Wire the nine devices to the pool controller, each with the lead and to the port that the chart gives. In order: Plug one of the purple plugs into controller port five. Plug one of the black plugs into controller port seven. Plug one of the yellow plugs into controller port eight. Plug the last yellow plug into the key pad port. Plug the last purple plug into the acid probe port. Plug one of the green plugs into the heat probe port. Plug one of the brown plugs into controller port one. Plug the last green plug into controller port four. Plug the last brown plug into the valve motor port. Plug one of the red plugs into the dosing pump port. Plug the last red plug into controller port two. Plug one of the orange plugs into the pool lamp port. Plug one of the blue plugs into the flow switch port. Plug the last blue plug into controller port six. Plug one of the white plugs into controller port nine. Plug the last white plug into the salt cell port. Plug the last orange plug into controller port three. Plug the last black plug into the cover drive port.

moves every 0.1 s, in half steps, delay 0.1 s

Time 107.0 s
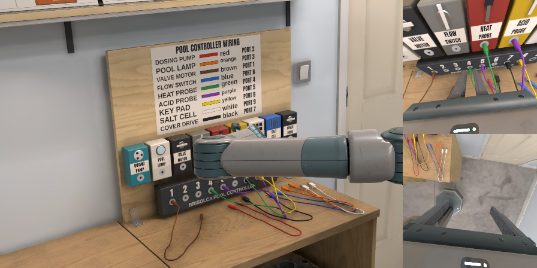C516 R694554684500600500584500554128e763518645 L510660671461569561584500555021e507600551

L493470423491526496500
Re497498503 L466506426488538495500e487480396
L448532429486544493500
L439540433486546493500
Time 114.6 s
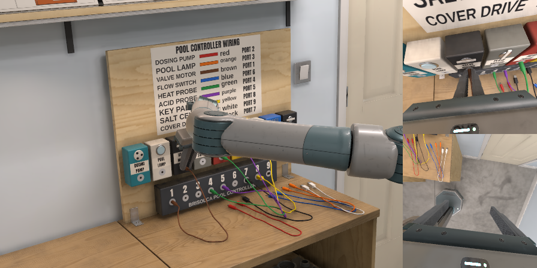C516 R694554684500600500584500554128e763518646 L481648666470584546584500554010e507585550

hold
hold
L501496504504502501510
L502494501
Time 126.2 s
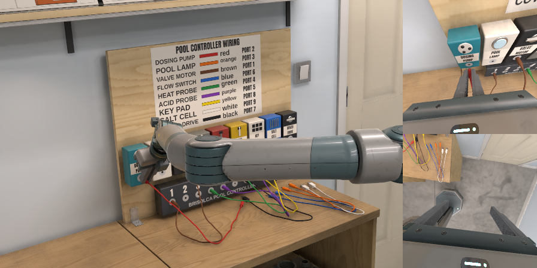C516 R694554684500600500584500554128e764518646 L450647641462572559584500554010e504591521

hold
hold
L499500504
L494498510
L491498515
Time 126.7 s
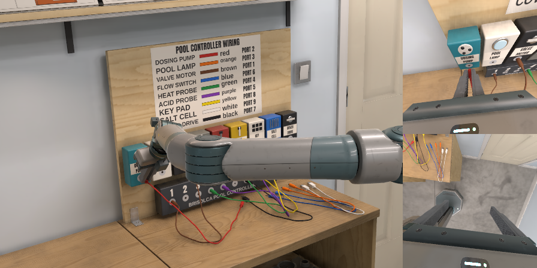C516 R694554684500600500584500554128e763518646 L450648642462571559584500554010e504591522

L488498518
L489498520
L487498522
L489498520
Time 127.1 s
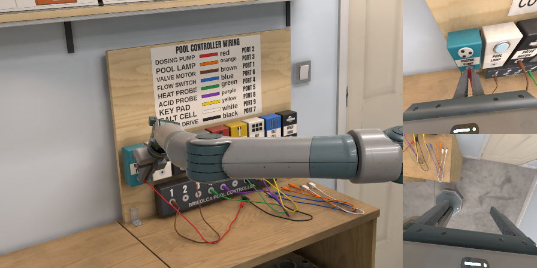C516 R694554684500600500584500554128e763518646 L449648644463572558584500554010e504591525

hold
hold
hold
L487494520
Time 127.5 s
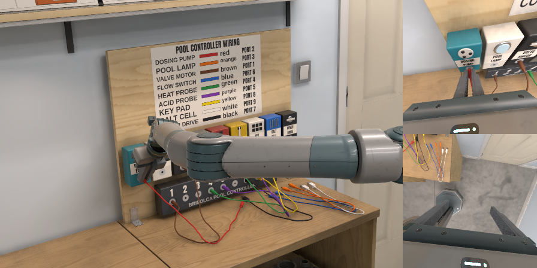C516 R694554684500600500584500554128e763518646 L448648644463573557584500554010e504592527

L484494525
L484494527
L486494524
L491494515
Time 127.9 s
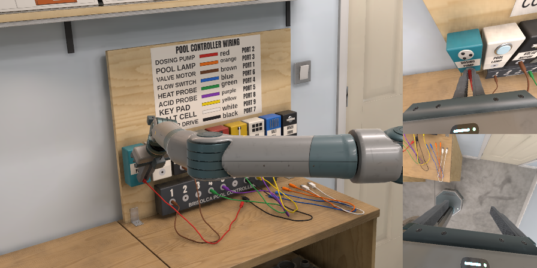C516 R694554684500600500584500554128e763518646 L448648645464574557584500554012e504591529

L497494505
L500494500
hold
hold
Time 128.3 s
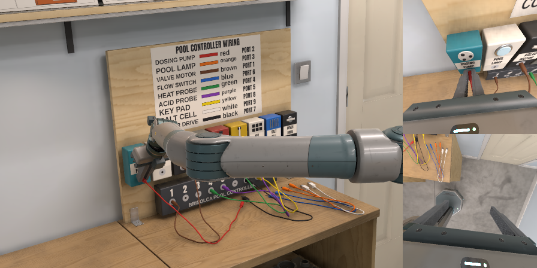C516 R694554684500600500585500553128e763518646 L447648646463573558584500554011e504592528

hold
L501496504500500500510
L502498501
L509500496
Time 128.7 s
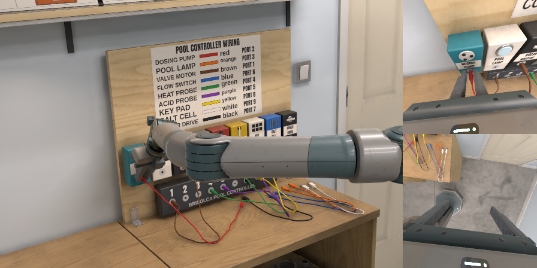C516 R694554684500600500584500554128e763518646 L447648645463572558584500554020e504592528

L513500488
L511498485
hold
hold
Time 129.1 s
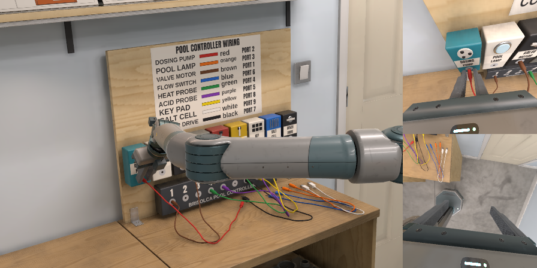C516 R694554684500600500584500553128e764518646 L448648644463572558584500554021e504592526

hold
L504498499500500500479
hold
hold
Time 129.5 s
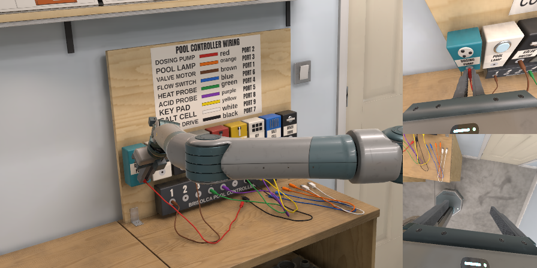C516 R694554684500600500584500554128e764518646 L448648644462572558584500554010e504592525

hold
L502498499
L498498507
L493498514
L489498520
L486498524
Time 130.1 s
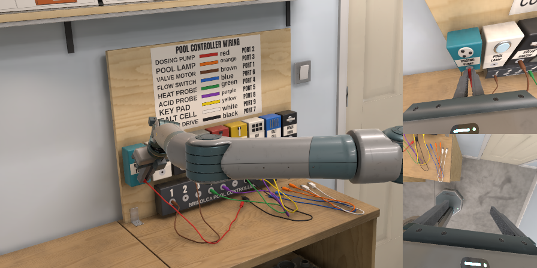C516 R694554684500600500584500554128e763518646 L448648644463573558584500554010e504592526

hold
hold
L494498510
L497498503
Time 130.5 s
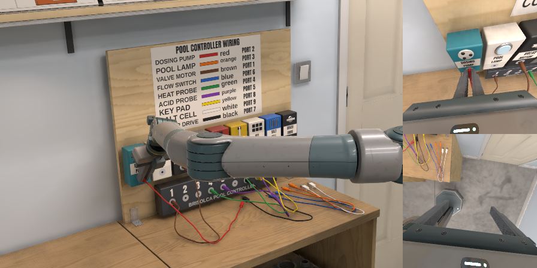C516 R694554684500600500584500554128e763518646 L448648645464574556584500554010e504592529

L499498502
hold
hold
hold
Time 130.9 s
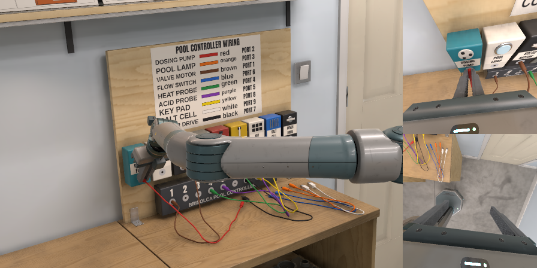C516 R694554684500600500584500553128e763518646 L448648645463573557584500554010e504592527

hold
hold
L501496504502500501510
L502494499
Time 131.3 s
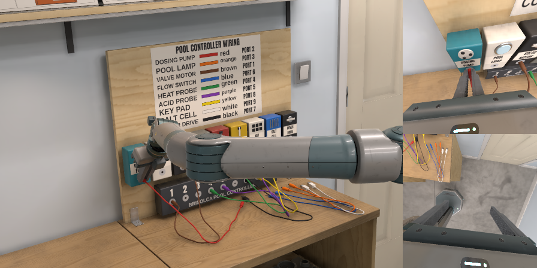C516 R694554684500600500584500554128e763518646 L448648645463573557584500554012e504592527

L508480490
L522466474e501482471
L551446466500506500500
L584440466500512500500
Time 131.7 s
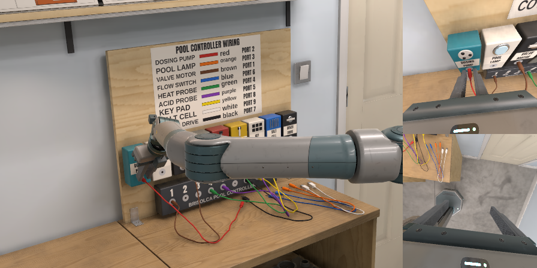C516 R694554684500600500584500553128e763518645 L450644642463573558584500554020e504590523

L619448480499520498500
L639464493498524499480
L650486506498528499500
L655504516496532499500e500498494
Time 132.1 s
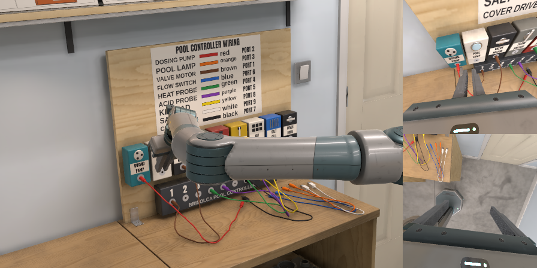C516 R694554684500600500584500554128e763518645 L470638640470573561590500544000e505588515

L654520522495534497500e500496506
L654532526495536497500
L652544529495536497500
L644554529495536497500
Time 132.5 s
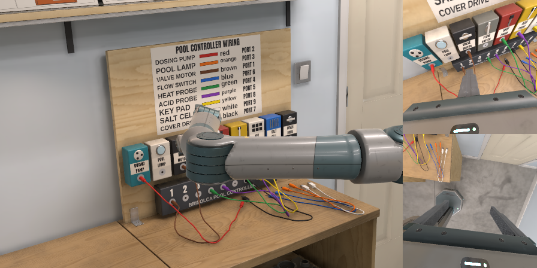C516 R694554684500600500584500554128e763518646 L493642645482575564596501527000e505588516

L624574526496536499500
L601594523498538499500
L577614519498536499500e497538536
L558622516498534499500e497536538
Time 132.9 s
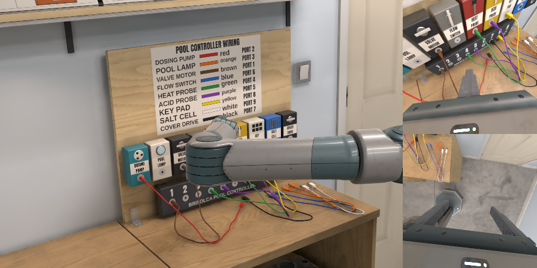C516 R694554684500600500584500554128e763518646 L511656649495576565600500508000e504593521

L540620519498526499500
L526614520500518500500
L521602526500512500500
L516590531
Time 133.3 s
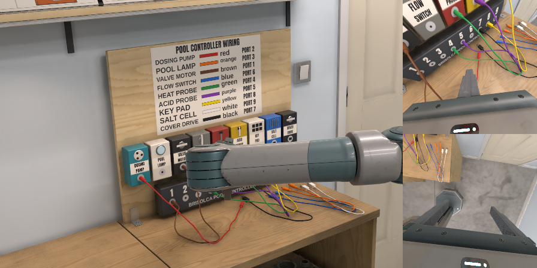C516 R694554684500600500584500554128e763518646 L516675652503577564600500495000e504599528

L519570541500502500500
L522550546
L528530551
L528514553
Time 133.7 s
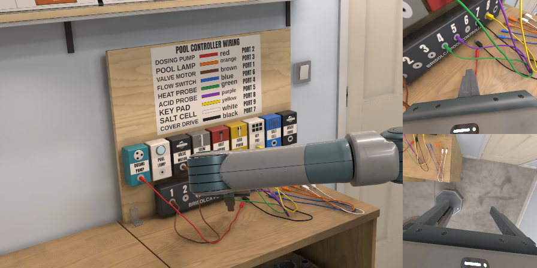C516 R694554684500600500584500554128e763518645 L519685659504577564600500494000e505605537

L529504555e510508562
L529498555e511502565
L531498556
L531498554500500500528
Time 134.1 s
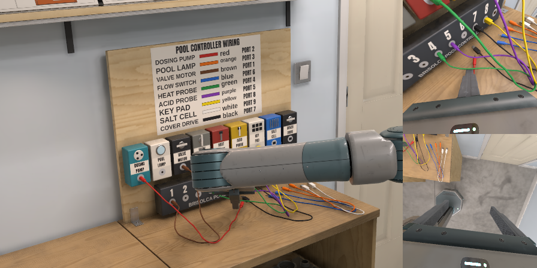C516 R694554684500600500584500554128e764518646 L523685667504577564600500494000e506605544

L527498547
L522496538
L514496523
hold
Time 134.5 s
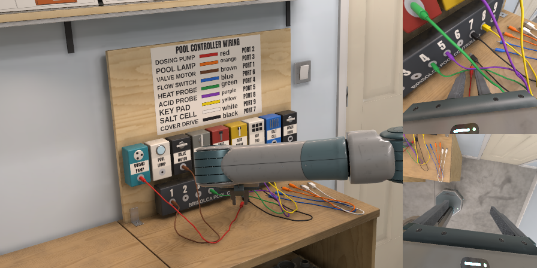C516 R694554684500600500584500554128e764518645 L527685675504577564600500494028e508606553

hold
L502498499
hold
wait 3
L504510507
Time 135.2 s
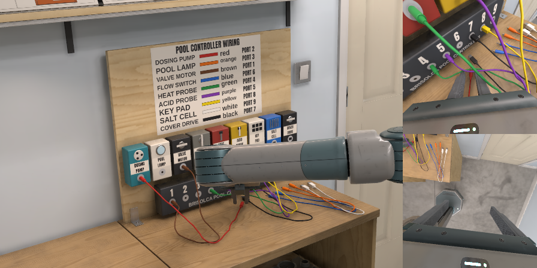C516 R694554684500600500584500554128e764518645 L527685676504577564600500494028e508606553

L508522514502500501500
L508522514
L504514509
hold
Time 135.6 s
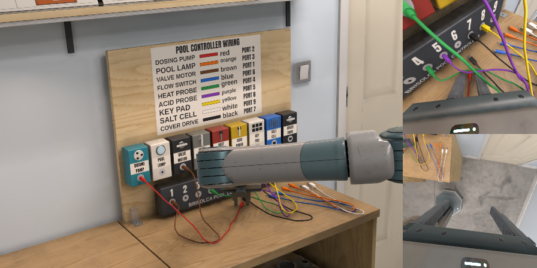C516 R694554684500600500584500554128e764518645 L528688678504576564600500494028e509609556

L501500498500500500500
L501498498
hold
hold
L501498498500500500490
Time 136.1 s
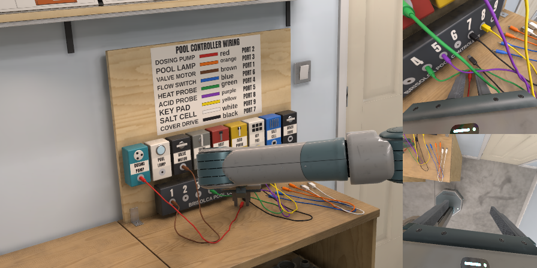C516 R694554684500600500584500554128e764518645 L528688678504576564600500494028e509609556

L501498498500500500490
L501498498500500500491
L499498498500500500491
L499500498500500500494
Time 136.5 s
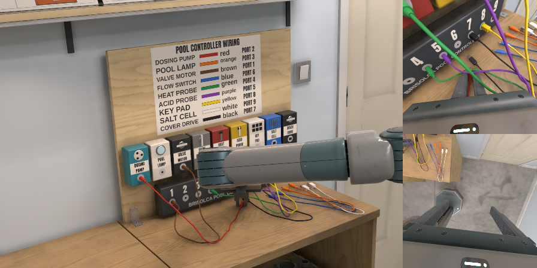C516 R694554684500600500584500554128e764518645 L528688678504576564600500494011e509609556

L500500500500500500494
L502500499500500500495
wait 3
L494494485
L486490469
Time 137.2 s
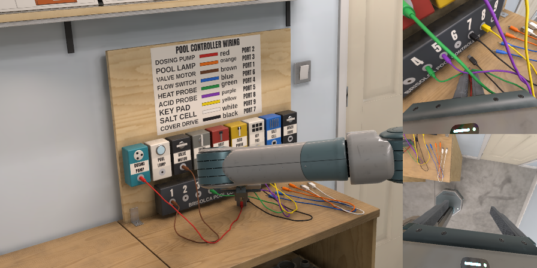C516 R694554684500600500584500554128e763518646 L528688678504577564600500494011e509609556

L473482445
L463474429
L460470419e481474420
L458470416e483468420
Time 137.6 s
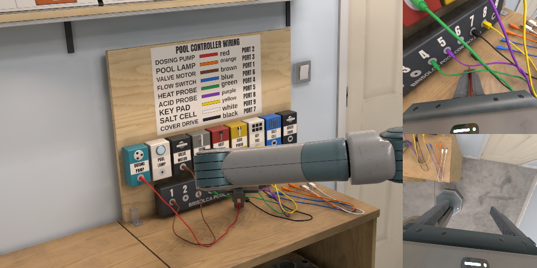C516 R694554684500600500584500554128e764518645 L524686670503577564600500495011e506606545

L459470414e487474417
L459472414e490478412
L459470414e492478415
L459472414
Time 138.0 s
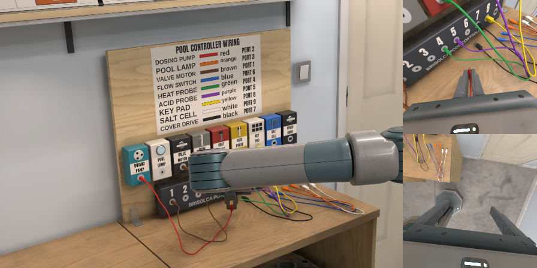C516 R694554684500600500584500554128e764518646 L517682656503576564600500495011e505602531

L459470414
L459470414
L459470415
L459472415
